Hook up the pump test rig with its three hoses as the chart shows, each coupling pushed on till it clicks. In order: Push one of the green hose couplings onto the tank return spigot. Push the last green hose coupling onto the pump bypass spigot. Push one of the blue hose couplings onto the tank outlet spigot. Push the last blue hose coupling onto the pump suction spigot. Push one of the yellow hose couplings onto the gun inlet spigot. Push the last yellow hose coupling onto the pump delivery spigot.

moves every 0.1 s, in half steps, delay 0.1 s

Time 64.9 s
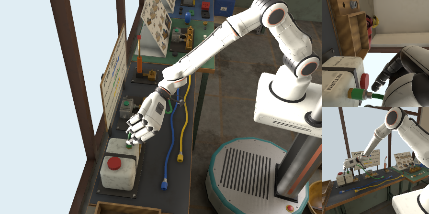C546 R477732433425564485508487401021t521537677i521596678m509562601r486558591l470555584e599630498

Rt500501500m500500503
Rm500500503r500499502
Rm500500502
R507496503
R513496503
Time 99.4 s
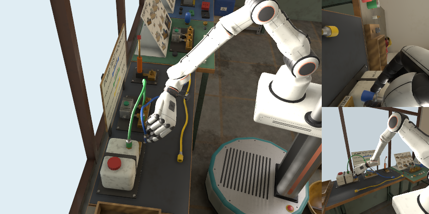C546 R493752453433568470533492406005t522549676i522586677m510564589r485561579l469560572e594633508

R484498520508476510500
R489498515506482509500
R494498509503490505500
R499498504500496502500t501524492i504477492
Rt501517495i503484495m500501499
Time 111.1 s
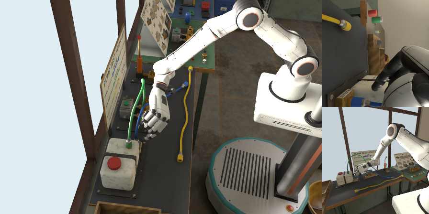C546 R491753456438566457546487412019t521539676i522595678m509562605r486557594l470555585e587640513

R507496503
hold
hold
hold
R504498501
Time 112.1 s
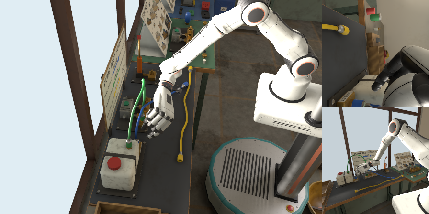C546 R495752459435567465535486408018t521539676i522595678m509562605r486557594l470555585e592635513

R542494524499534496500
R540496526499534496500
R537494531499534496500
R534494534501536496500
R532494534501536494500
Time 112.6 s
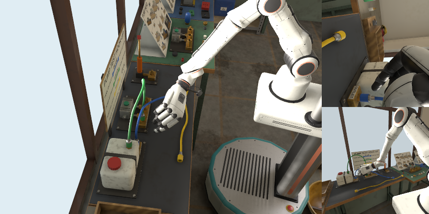C546 R505752468429570487503484401018t521539676i522595678m509562605r486557594l470555585e604624512

R532494536499536494500
R529492539499534496500
R527492539501534496500
R525492540501536496500
R525492542499536494500
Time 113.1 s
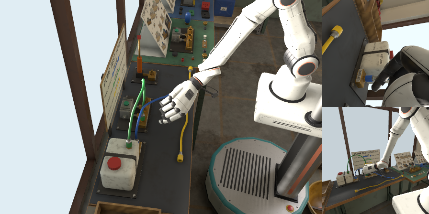C546 R512751479433573509469483406018t521539676i522595678m509562605r486557594l470555585e615617510

R524492544499534494500
R522492544501534496500
R520492547501536496500
R520492547499536494500
R519494549499536494500
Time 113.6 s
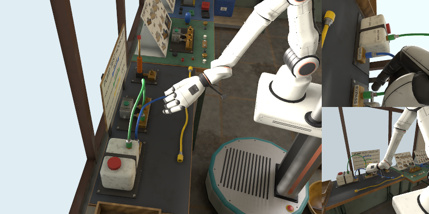C546 R519749493443577528440484422018t521539676i522595678m509562605r486557594l470555585e624613510

R517494552499536496500
R515494552499538496500
R515496552499538496500
R512496555499536496500
R510496557499536496500
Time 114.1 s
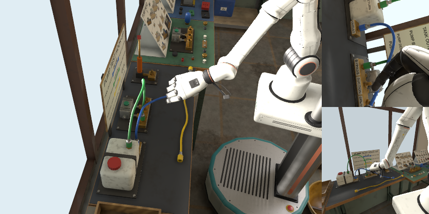C546 R524749507459581542417485447018t521539676i522595678m509562605r486557594l470555585e629611510

R510496557501536496500
R510498555501536496500
R508498558499538496500
R507498560499538496500
R508498558501536496500
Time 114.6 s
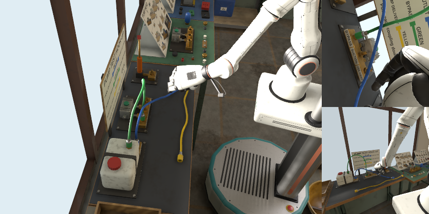C546 R528750523479584550403489478018t521539676i522595678m509562605r486557594l470555585e629611510

R509500560501536496500
R507500560501536496500
R507500562501538494500
R509498560501536494500
R509498560499536496500
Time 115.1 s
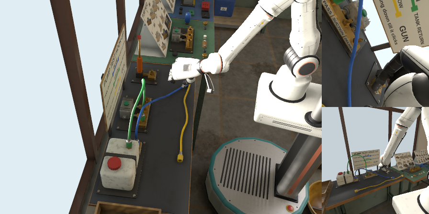C546 R532751539501586552401494512018t521539676i522595678m509562605r486557594l470555585e626612511

R509498560499536496500
R507500562501536496500
R507498560501534496500
R508498556501532496500
R506498546501526496500
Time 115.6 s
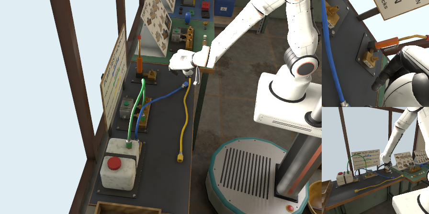C546 R536751554521586546410499544018t521539676i522595678m509562605r486557594l470555585e620614514

R503498534501520496500
R502498520
R500498510502504500500
hold
hold
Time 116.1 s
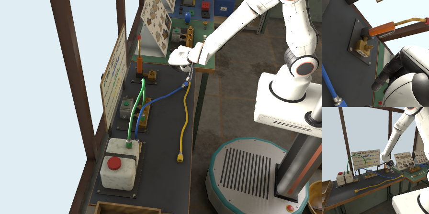C546 R536751559527586543415501552018t521539676i522595678m509562605r486557594l470555585e617616515

hold
R502502500502502500500t500502500i500497500
R504512499500506500500t500503499i500496499r500500499l500500499
R507534496500512502500t501512497i501488497m500500497r500501496l500501497
R509552496500518502500t500501500i500498500m499500500r500501500l500501500
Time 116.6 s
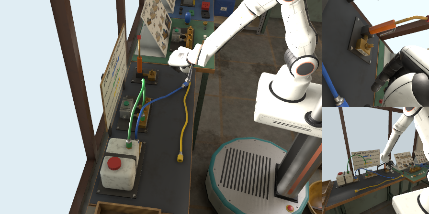C546 R537755559529586542417500556010t522544675i522589677m509562604r486557593l470556583e614617515

R509560496500520500500t501506499i501494499m500500498r500500498l501500499
R510558498502518500500t499495502i499505502m500500502r500500502l501499502
R508548500502510502500i499504501
R505536505500504502500l500500501
R500524508
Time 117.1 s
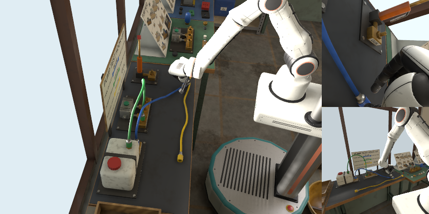C546 R539769558534586539425499567013t521542677i522591678m509562605r486557594l470555585e602626514

R496516511
R496510509
R498506509
R499504506
hold
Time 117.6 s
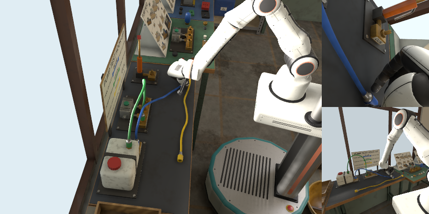C546 R538773561534586539425500567014t521541677i522591678m509562605r486557594l470555584e599628515

R500500502
hold
hold
R502498500
hold
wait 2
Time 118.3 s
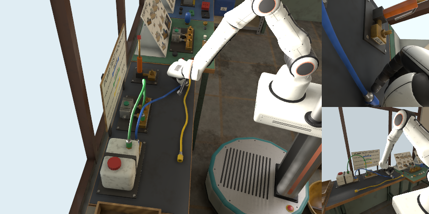C546 R537773561534586539425499567014t521541677i522591678m509562605r486557594l470555584e599628515

R502500502
R502502502
R502504500
R502502500
R502498502
Rt501499500
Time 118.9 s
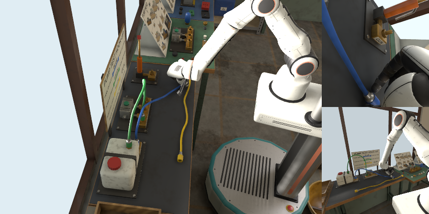C546 R537773561534586539425499567014t521541677i522591678m509562605r486557594l470555584e598629515

Ri500501500m499500500
hold
Rt501500500
hold
Rt501502500i500499500
Rt500505500i499496500
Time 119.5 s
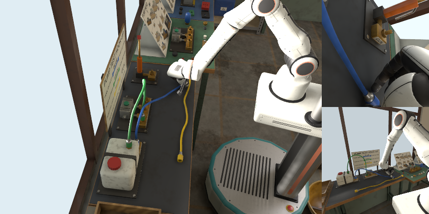C546 R537773561534586539425499567014t521541677i522591678m508562606r486557594l470555584e598629515

Ri500496500
Rt500505500i500495500
Rt500505500i500495500
Rt500502499i500497499
Rt502512496i502487496m501500497r500500497l501500498
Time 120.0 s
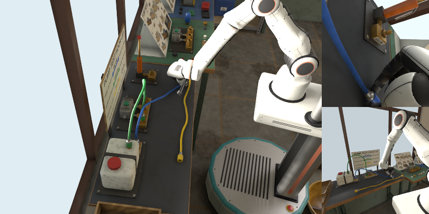C546 R537773561534586539425499567007t521546677i522587679m508562605r486557594l470555584e599629515

Rt502520493i503480493m501500495r500500496l501501496
Rt501514496i502487496r500500496
Rt501511497i502489496m500500495r500500496l501501496
Rm500500496r500500496l501501497
Rm500500496r500501496l500501497
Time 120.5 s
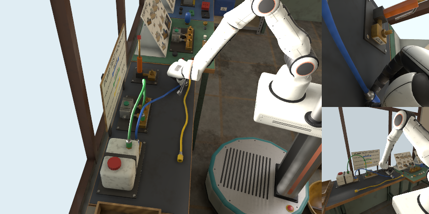C546 R537773561534586539425499567006t521547676i522586678m509562598r486557587l470557579e598629515

Rm500500496r500501496l500501497
R502498500m500500496r500501496l500501497
Rm500500496r500501496l500501497
R502494500m500500496r499501497l500501497
R502484500
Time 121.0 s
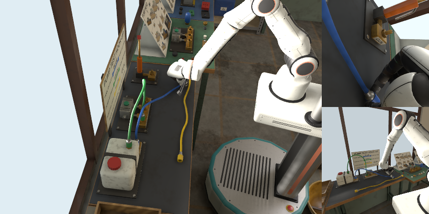C546 R537773561534586539425499567006t521547676i522586678m510562592r486559581l469559574e599628515

R500472498500500502500m500501497r499502498
R494464493501502506500
R489460486502506512500
R480462476506510517500
R471466467509514525500t501514496i502486496m500501500r500501499
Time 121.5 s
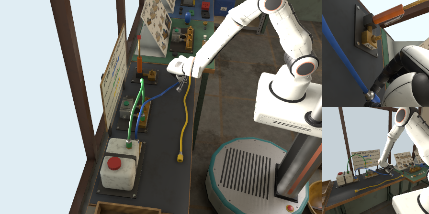C546 R534764558528588540429491569006t521547676i522586678m510563589r485560580l469559573e603624513

R468474464508516529500t501517495i502483495
R468478464509518531500t502520494i503480494
R468480466507518531500t502523492i504477492
R469482468505518532500t502525491i504475490
R469484470503518532500t503526491i505473490
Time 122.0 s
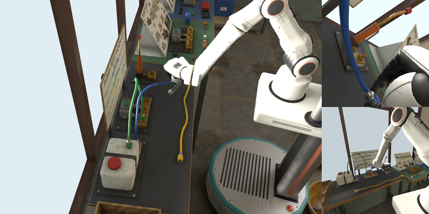C546 R524758548508590542447468579006t521548676i522586678m510564589r486561579l469559572e601626506

R471486471503516532500
R473488471501516533500i504474490
R476490472497516533500
R478494474494516532500
R478492474493514532500
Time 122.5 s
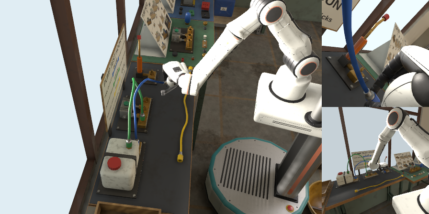C546 R515755540486590541473456586006t521548676i522586678m510564589r486561579l469559572e598630500

R482494471493514532500
R484494471491514533500
R484496471489514533500
R486496470487512533500
R490496471485510534500
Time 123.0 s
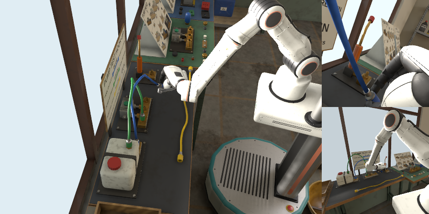C546 R508754531464586536498460592006t521548676i522586678m510564589r486561579l469559572e597632496

R493496469484508532500
R497496466484506532500
R501496467482504532500t502525491i504475490
R507496466480502533500
R511496465480500531500t503526491i505474490
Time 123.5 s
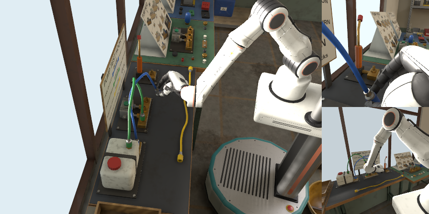C546 R506753521440576526513477597006t521548676i522586678m510564589r486561579l469559572e600631493

R513496463481496528500t503525492i504475491
R518498461480492529500t502517494i503482494m499500499r500501499l500501499
R523498462480490529500t502512496i502488496
R525498462481490527500t502515495i503485495
R524498468484490522500
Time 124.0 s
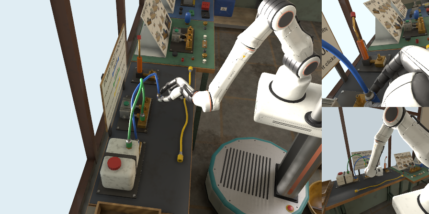C546 R509752510420559509510498599007t521547676i523586678m509564588r486562579l468560571e604628490

R519498475487490517500t501511497i501489496
R513498485492494510500t501514496i501486495m500500501
R507498494495498503500t501511497i501489497
R502498500498498500500
Ri502488497l501499501
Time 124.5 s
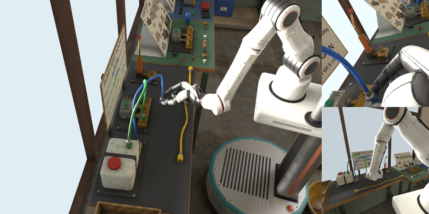C546 R512752505415553501505506600007t521547676i522587678m509564588r486562579l468560571e606627489

R502498502
hold
hold
R498498500
R492500500
R476500501
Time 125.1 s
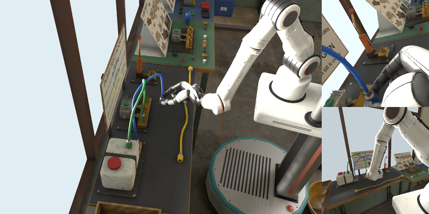C546 R511752505415553501505506600007t521547676i522587678m509564588r486562579l469559572e606627489

R461500500
R451502500502500500500t501512497i502486496
R451504498t501515496i502483495
R451502498t502518495i503481494
R457504499t502521493i503479492
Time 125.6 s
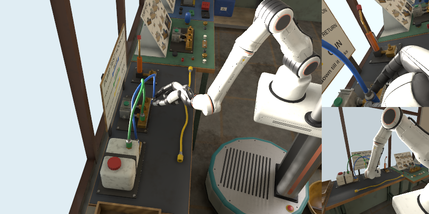C546 R499753504415553501505505600006t521547676i522586678m509564588r486562579l469559572e600632489

R467506501t502524492i504476491
R477510499500500500500t503526491i505473490
R487514499
R494516501t503523492i504477491
R500516502t502516495i502484494m500500499l500500499
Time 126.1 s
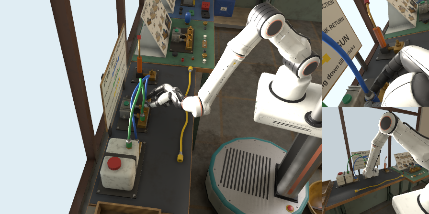C546 R491756504415553502505505600006t521548676i523586678m509564589r486562579l469559572e595637489

R502516502t501510497i500489496
R502516502
R502516502m500500501l501500500
R504512501t501513496i502487496l501500501
R504510501t500516495i503485495
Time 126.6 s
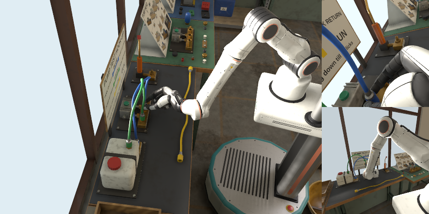C546 R491760504415553502505505600007t523547676i522586677m509564588r486562579l468559571e593640488

Rt500518494i503482494
Rt500521493i503479493
Rt501523492i504476491
Rt501526491i504474490
Rt501520494i503480493
R502498502t500507498i501493498
R502496500t500499500i500501500
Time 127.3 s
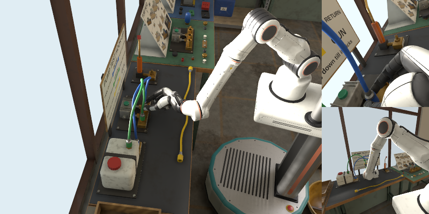C546 R491761504415553502505505600006t522548676i523586677m509564589r486562579l469559572e593640488

R502490500504500499500t500499500
R502486502506498499500t500498500i499501500
R502482502508498500500i500501500
R502478502511498502500
R502480500510496500500
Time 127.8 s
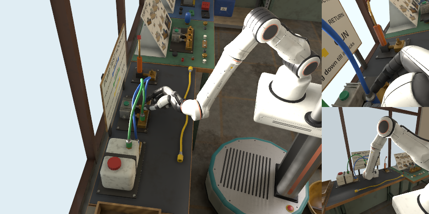C546 R491758504415553503504500600010t522545676i522589678m509564589r486562579l469559572e594639487

R502484502508498500500t500498500m500501504r500499502l500499502
R502490502506500501500t499497500i499501500m500498509r500497509l501497508
Ri499502500m500499506r500498506l501498505
Rm500499509r500498508l501498508
Rm500499508r500498507l501499506
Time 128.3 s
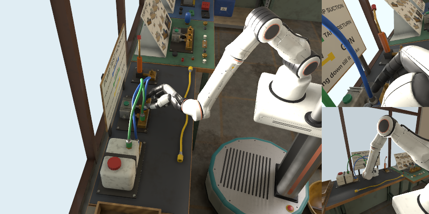C546 R491756504416553505502494600014t521542676i522591678m509562596r486559586l469557578e594638487

Rt500502500i500498500m500500508r500498507l501499505
R502500502t500503500i500496500
Ri500496500r500500501
Rt500503500i500495500
Ri501495500
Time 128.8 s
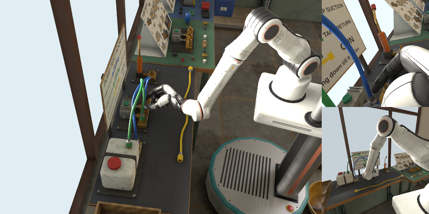C546 R491756504415553505502494600009t522545676i522588678m509562605r486557594l470555584e594639487

Rt500502500i501495500
Rt500503500i501495500
Ri499500500
Rt499500501
Rt501509497i502488496m500500498r500500498l500501499
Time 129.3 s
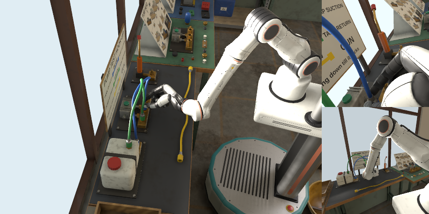C546 R491756504415553505502494600004t522548676i522584678m509562605r486557594l470555584e594639487

Rt502521493i504476491m500499495r500500496l501501497
Rt503530488i506468486r500500496l501501496
Ri506470487m500500495r500500496l501501496
Rm500500495r500500496l501501497
R502498502m500500496r500501496l501501497
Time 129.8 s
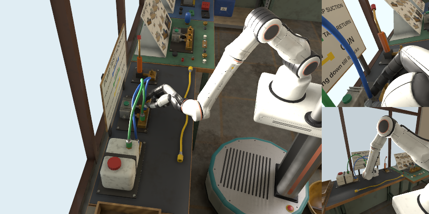C546 R491756504415553505502494600000t522550676i523581677m509562599r486557588l470557579e594639487

Rm500500496r500501496l500501497
Rm500500496r500501496l500501497
Rm500500496r499501496l500501497
Rm500500496r499501497l500501497
hold
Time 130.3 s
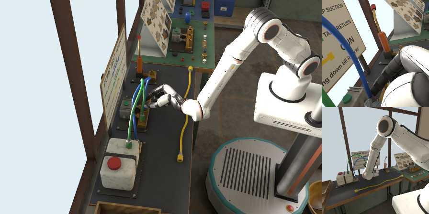C546 R491756504415553505502494600000t522550676i523581678m510562593r486558582l470559574e594639487

Rm500501497r500502498l500501498
R502500502
hold
R502504502r499502499
R503510503
R505516503
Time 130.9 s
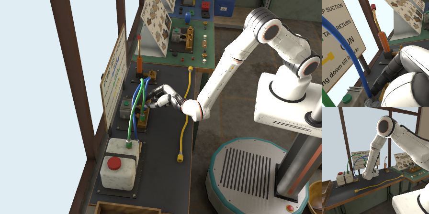C546 R491756504415553505502494600001t522550676i523581678m510564589r485561579l469560572e594639487

R505520503
R505522503
R504524501
R504520501
R506518501
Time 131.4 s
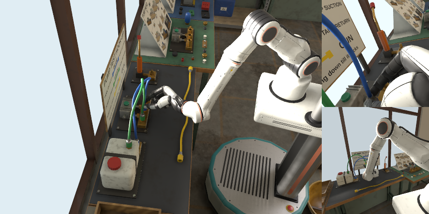C546 R491758504415552506502493600001t523550676i523581678m510563589r485561579l469560572e592641486

hold
hold
R504504499
R501492496
R501492496
hold
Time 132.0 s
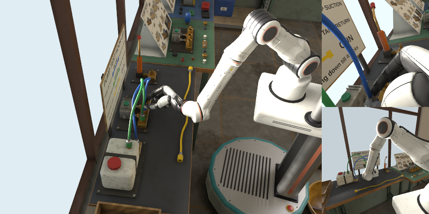C546 R491758504416553506503494600001t522550676i523581678m510563589r485561579l469560572e593640487

R503494497
hold
R502498502500500500500
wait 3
R502498502
Rt504528489
hold
hold
Rt504527490i505471488
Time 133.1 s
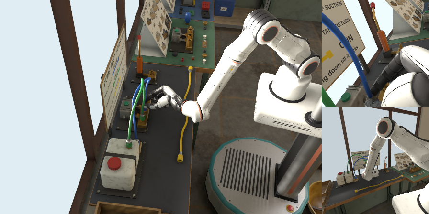C546 R491758504416553506503493600001t522550676i523581678m510563589r485561579l469560572e593640487

R502496500t502513496i503486495r501500500l499500500
R502492498t499500500i497500500r500500499l500500501
R502492498498498502500t498499500i493502500r499500500l501500500
R502496500t500498500i498502500r499500500l501500500
Rt501497500i499501499
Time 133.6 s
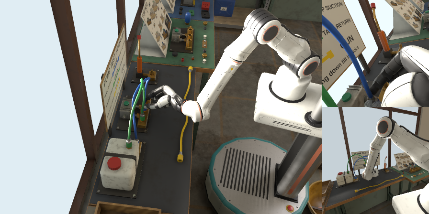C546 R491757504415553505502494600003t521549676i524584679m510563589r485561579l468560572e594639487

Rt500496500i498502499
Rt500491500i497510499m500500503r500499502l501498505
Ri497512500m499498510r501497509l500499505
Ri499508500m499499507r500498506l501498505
Rt500498501i500501501m500497507r501496506l502496505
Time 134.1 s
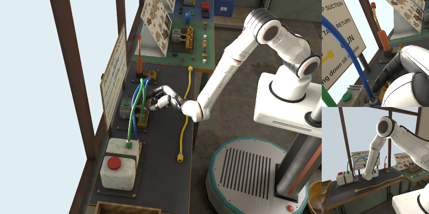C546 R491757504415553505502494600018t521540676i521595678m509562596r486558585l468558577e594639487

Rm500498505r500498505l502497505
Ri500498500m500499505l501499505
R506498501r500500503
R508498500m500501502r500501502l500500502
R516496501m500501502r500501502l500500501
